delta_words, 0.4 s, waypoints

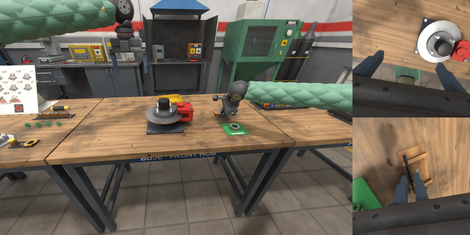R 277 383 661, -3 87 50, -5 -50 87, 15. L -194 121 582, 0 100 0, 99 0 10, 110. Base. Head -6 31. Camera 409, 0 53 85, 100 0 0

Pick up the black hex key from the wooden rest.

R down 3 away 1 tipaway 0 close 15 L up 1 tipaway 0 B500500500
